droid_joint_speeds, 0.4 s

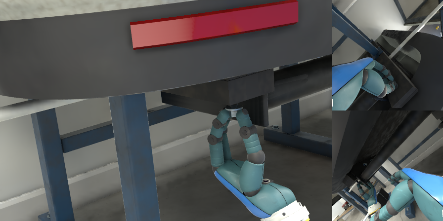R joints -25 18 -35 123 85 -15 6, 346 47 97, 12 99 0, 99 -12 0, 96, tips 15 -12 123, 21 106 124, 4 106 125. L joints 2 33 -40 90 49 80 143, 451 245 175, -1 0 100, -100 -6 -1, 8, tips 15 -36 124, 24 -58 125, 5 -59 124. Torso joints 110. Base. Camera 8 667 363, 79 -56 -27, -60 -80 -11

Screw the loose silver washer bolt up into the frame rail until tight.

[0.00, 0.00, 0.00, 0.00, 0.00, 0.00, 0.00, 0.00, 0.000, 0.000, 0.000, 0.000, 0.000, 0.000, 0.000, 0.000, 0.000, 0.23, -0.90, 0.64, -0.59, -0.13, 0.70, -1.49, 1.00, -0.002, 0.002, 0.002, 0.000, 0.000, 0.000, 0.002, -0.004, 0.004, 0.000, 0.000, 0.000, 0.000]
